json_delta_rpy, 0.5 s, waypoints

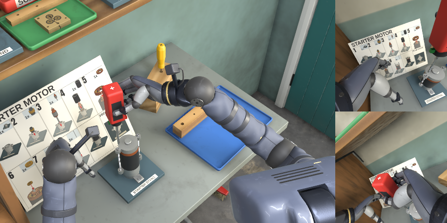R 611 60 345, 6 92 -39, 100 -7 -1, 36, tips 15 19 124, 21 70 126, 3 71 125, -12 71 121, -27 64 109. L 596 183 207, 9 -38 -92, -97 -24 0, 96, tips 15 12 123, 21 -106 124, 4 -106 125, -13 -107 122, -28 -104 102. Base. Camera -82 304 1145, 57 -33 -75, -49 -87 1

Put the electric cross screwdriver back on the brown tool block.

{"right": {"position": {"x": 12.1, "y": -59.8, "z": 3.4}, "rotation": {"roll": -1.0, "pitch": -0.3, "yaw": -6.9}, "grip": 0.22, "thumb": {"thumb_x": 2.0, "thumb_y": 31.9, "thumb_z": -9.3}, "index": {"index_x": -0.5, "index_y": -16.6, "index_z": -4.7}, "middle": {"middle_x": 1.2, "middle_y": -12.2, "middle_z": -4.7}, "ring": {"ring_x": 0.3, "ring_y": -3.9, "ring_z": -0.9}, "little": {"little_x": 1.6, "little_y": 0.7, "little_z": 0.7}}, "left": {"position": {"x": -0.6, "y": -0.7, "z": 0.4}}}
